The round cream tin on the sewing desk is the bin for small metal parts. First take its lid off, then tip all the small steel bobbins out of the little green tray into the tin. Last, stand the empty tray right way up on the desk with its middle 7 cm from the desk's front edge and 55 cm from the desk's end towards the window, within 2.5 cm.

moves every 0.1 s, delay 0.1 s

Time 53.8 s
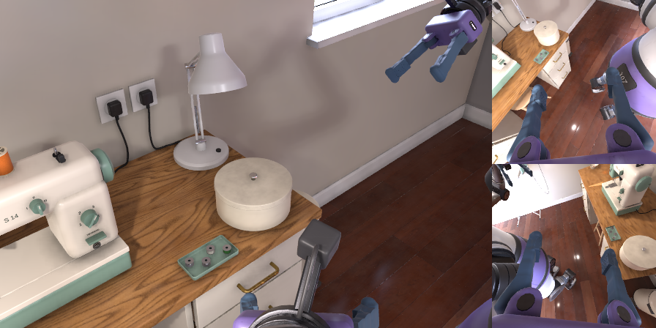C536 R569590432433553448467542585100e659619453 L514600323522563575598486483100e519622229

hold
R500502500 L500502500
R500506500e500506500 L500506500e500506500
R500513500e499513501 L500512500e500513500
R500519500e499519501 L500518500e500519500
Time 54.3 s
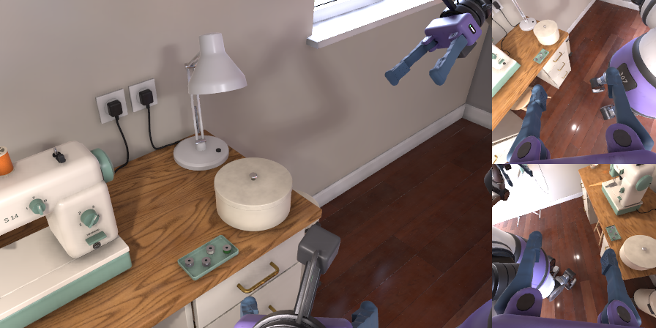C536 R569593432433553448467542585100e660622453 L514603323522563575598486483100e519625229

R500523500e501522499 L500523500e500523500
R500527500e503524497 L500528500e501526499
R500526500e502524498 L500526500e501525499
R500522500e500522500 L500522500e500522500
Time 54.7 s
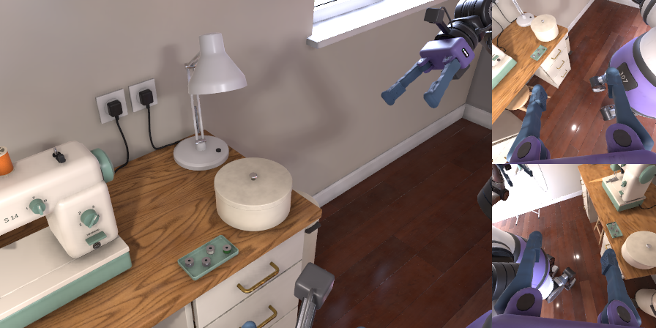C536 R569604432433553448467542585100e660633452 L514614323522563575598486483100e519636228

R500520500e499521501 L500520500e500520500
R500520500e500520500 L500520500e500520500
R500519500e500519500 L500519500e500519500
R500519500e500519500 L500519500e500519500
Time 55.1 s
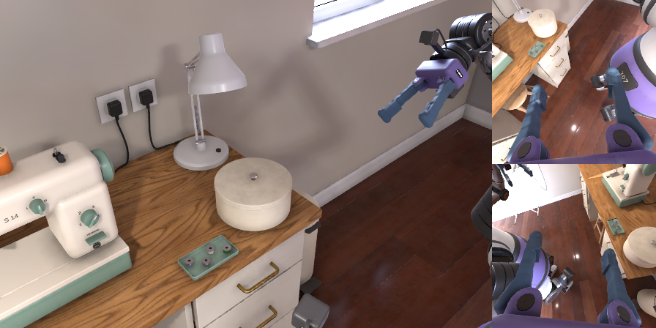C536 R569613432433553448467542585100e660642452 L514623323522563575598486483100e519645228

R500519500e500519500 L500519500e500519500
R500519500e500519500 L500519500e500519500
R500518500e500518501 L500518500e500518500
R500520500e500520500 L500520500e500520500
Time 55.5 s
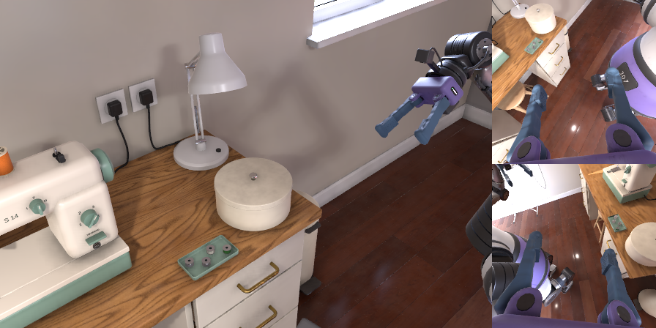C536 R569621432433553448467542585100e660650452 L514631323522563575598486483100e519653228

R500519500e499520500 L500520500e500520500
R500517500e499517501 L500517500e500517500
R500514500e498516502 L500513500e498515502
R500508500e497512503 L500508500e498511502
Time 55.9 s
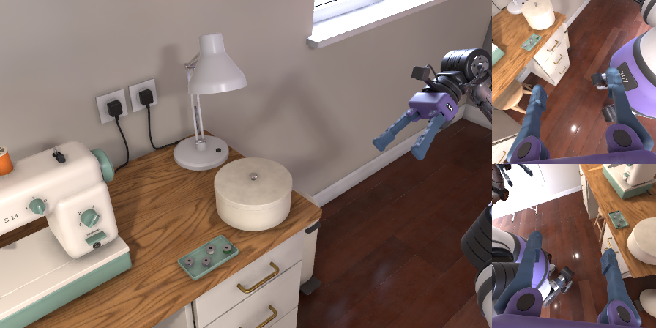C536 R569629432433553448467542585100e660658452 L514639323522563575598486483100e519661228

R500503500
hold
hold
hold
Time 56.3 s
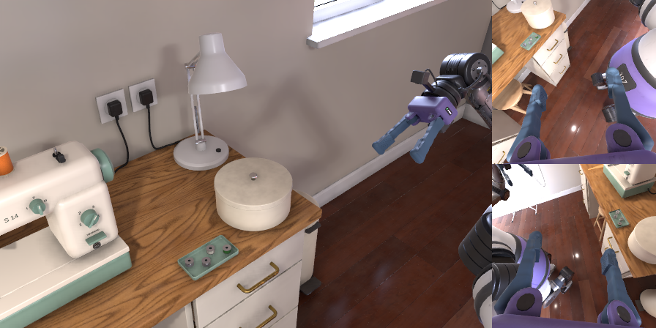C536 R569630432433553448467542585100e659659453 L514639323522563575598486483100e519662229

hold
R495503504501502501500 L500501500
R489507509502505501500
R479514517504509502500
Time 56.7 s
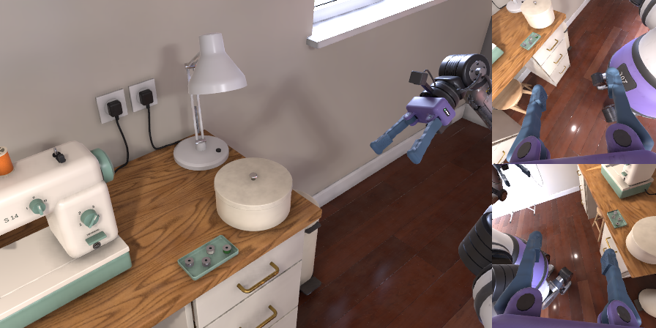C536 R566631434431553451470540586100e660659453 L514640323522563575598486483100e519662229

R469521524506513503500
R462526530507516503500
R457528534509518502500
R455529536510520502500e496486505
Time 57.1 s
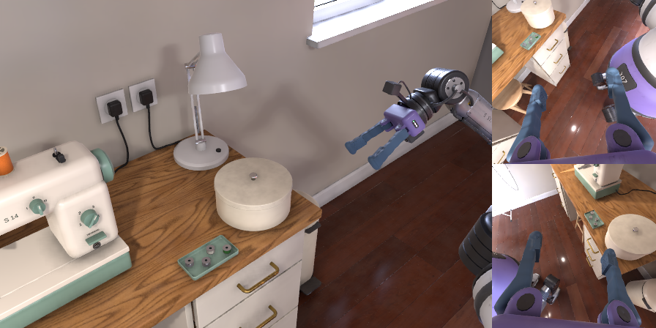C536 R553640444422554469486532594100e661658452 L514640323522563575598486483100e519662229

R456529536510520501500e490483509
R456529536510520500500e486478513
R456529536510520500500e478475516
R456529536510519499500e470479520
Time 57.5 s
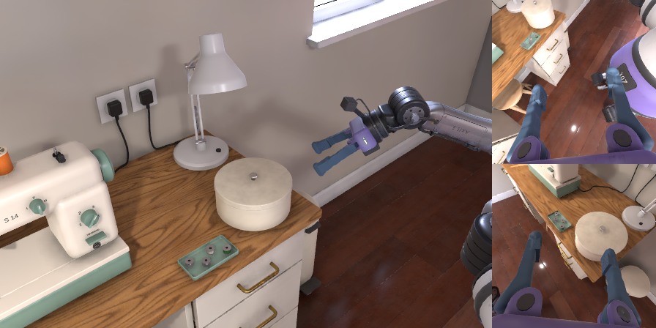C536 R531654462418556505517516597100e653647458 L514639323522563575598486483100e519662229

R458529536509519498500e459488523
R461527533508518498500
R467522528507515498500
R477515519505511498500
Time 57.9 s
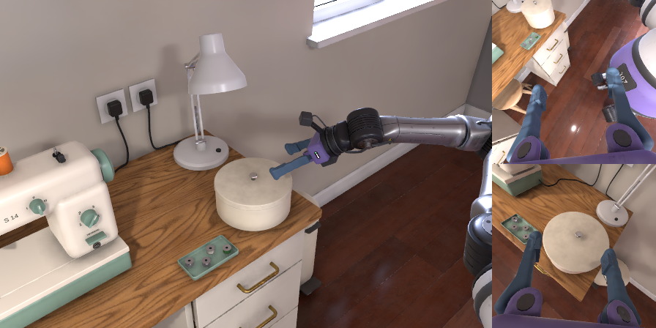C536 R515666477425557532541503591100e636644467 L514639323522563575598486483100e519662229

R486509511503507499500
R493504505502504500500
R497502503
hold
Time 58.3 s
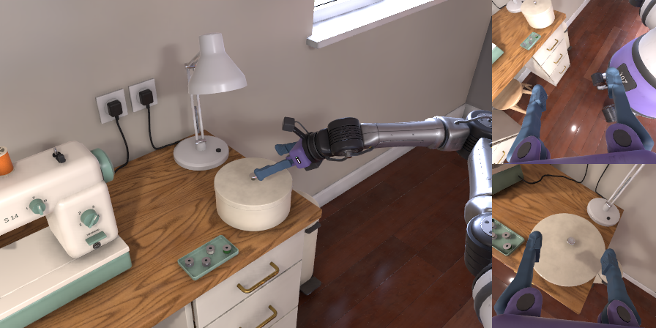C536 R511669480428557539547500588100e630645469 L514640323522563575598486483100e519662229

hold
hold
R496504501500500500460
R492509504500500500460
R486516508500500500460
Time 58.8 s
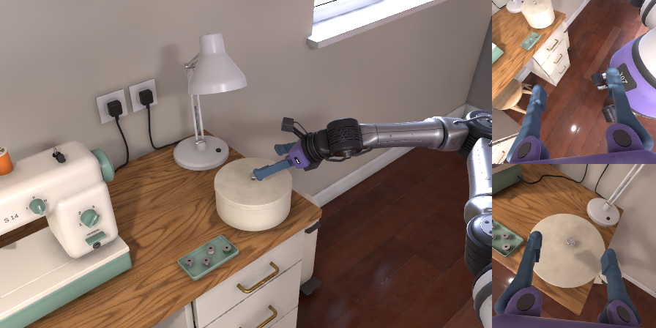C536 R510669480427557539547500588100e629645470 L514640323522563575598486483100e519662229

R482520510500500500462
R484519508
R488516506
R492512504
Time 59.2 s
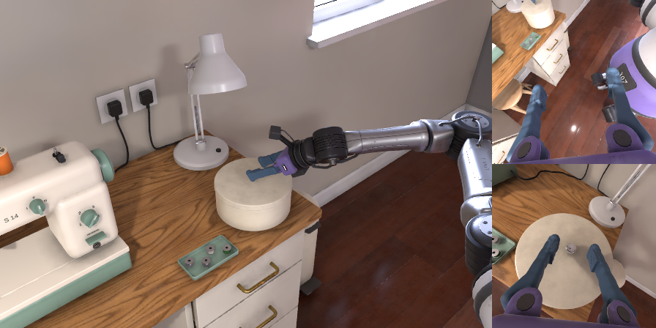C536 R503677484428557539547500588046e623646471 L514640323522563575598486483100e519662229

R495510503
hold
R499501500
hold
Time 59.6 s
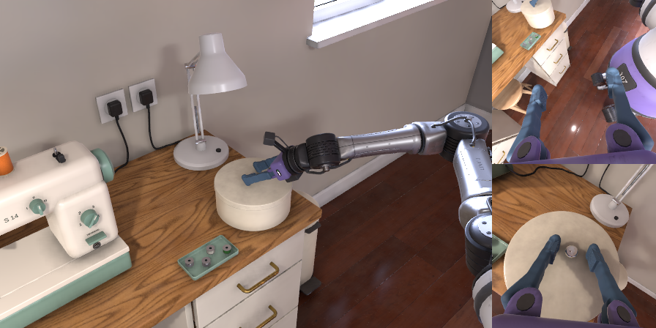C536 R501681485428557539547500588046e621647472 L514640323522563575598486483100e519662229

R500500500500500500466
hold
hold
hold
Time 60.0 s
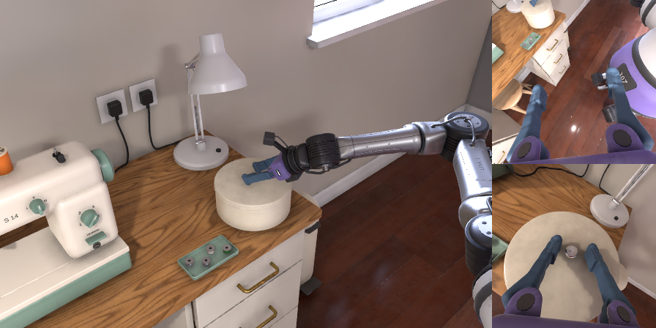C536 R501681485428557539547500588031e621647472 L514640323522563575598486483100e519662229

hold
hold
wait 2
R500492500
R500484500
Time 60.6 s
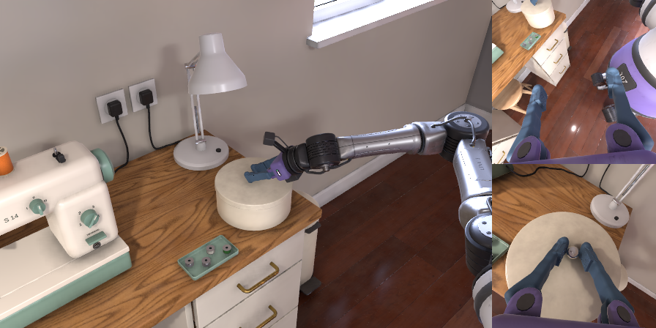C536 R501680485428557539547500588019e621647472 L514640323522563575598486483100e519663229

R500480500
R500482500
R500489500
hold
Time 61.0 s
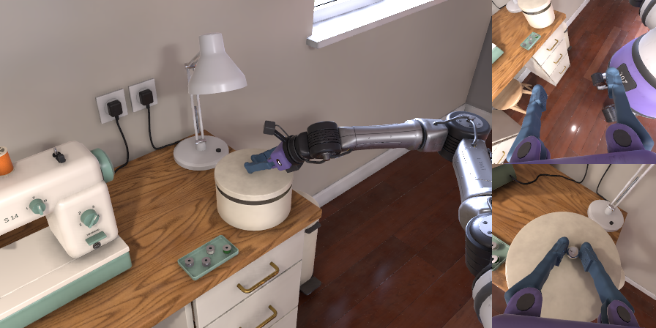C536 R501673485428557539547500588019e621646472 L514640323522563575598486483100e519662229

R500499500
hold
R499500500
R493500499
R485500497
R471500493500501500500
